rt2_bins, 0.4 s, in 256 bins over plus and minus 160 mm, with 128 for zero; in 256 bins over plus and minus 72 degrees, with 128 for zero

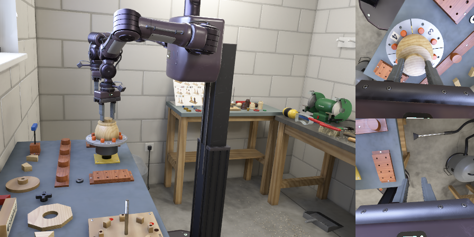R 442 -384 250, 0 0 -100, 0 -100 0, 28. L 415 -20 201, 0 0 -100, 84 54 0, 45. Base. Camera 538 1333 552, -31 -92 -25, -95 30 7

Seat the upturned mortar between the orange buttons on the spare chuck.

0 128 128 128 128 128 128 191 128 128 124 128 128 128 103 128 128 128
